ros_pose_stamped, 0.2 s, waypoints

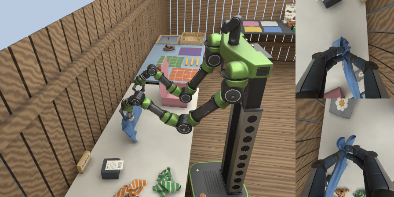R 652 -274 288, 25 -7 -97, -95 -18 -24, 0, tips 0 -7 142, 12 8 144, -12 8 144. L 732 43 288, 25 -6 -97, 79 -56 25, 0, tips 0 6 141, 12 -8 144, -12 -7 144. Base. Camera 502 1297 1299, 4 -82 -56, -100 0 -7
right_pose: {position: {x: 0.6517, y: -0.2739, z: 0.2882}, orientation: {x: -0.759, y: 0.638, z: -0.119, w: 0.057}}
right_gripper: {position: 0.0000}
right_thumb: {thumb_x: 0.0000, thumb_y: -0.0071, thumb_z: 0.1421}
right_index: {index_x: 0.0115, index_y: 0.0077, index_z: 0.1442}
right_middle: {middle_x: -0.0115, middle_y: 0.0079, middle_z: 0.1444}
left_pose: {position: {x: 0.7322, y: 0.0428, z: 0.2877}, orientation: {x: 0.876, y: 0.463, z: 0.098, w: 0.088}}
left_gripper: {position: 0.0000}
left_thumb: {thumb_x: 0.0000, thumb_y: 0.0060, thumb_z: 0.1409}
left_index: {index_x: 0.0115, index_y: -0.0075, index_z: 0.1440}
left_middle: {middle_x: -0.0115, middle_y: -0.0068, middle_z: 0.1441}
base: {forward: 0.0000, left: 0.0000, turn_left: 0.000}

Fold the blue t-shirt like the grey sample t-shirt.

right_pose: {position: {x: 0.6637, y: -0.2771, z: 0.3211}, orientation: {x: -0.762, y: 0.630, z: -0.136, w: 0.064}}
right_gripper: {position: 0.0001}
right_thumb: {thumb_x: 0.0000, thumb_y: 0.0100, thumb_z: 0.1330}
right_index: {index_x: 0.0115, index_y: -0.0057, index_z: 0.1380}
right_middle: {middle_x: -0.0115, middle_y: -0.0067, middle_z: 0.1375}
left_pose: {position: {x: 0.7443, y: 0.0402, z: 0.3201}, orientation: {x: 0.874, y: 0.462, z: 0.111, w: 0.100}}
left_thumb: {thumb_x: 0.0000, thumb_y: -0.0078, thumb_z: 0.1336}
left_index: {index_x: 0.0115, index_y: 0.0049, index_z: 0.1384}
left_middle: {middle_x: -0.0115, middle_y: 0.0055, middle_z: 0.1386}
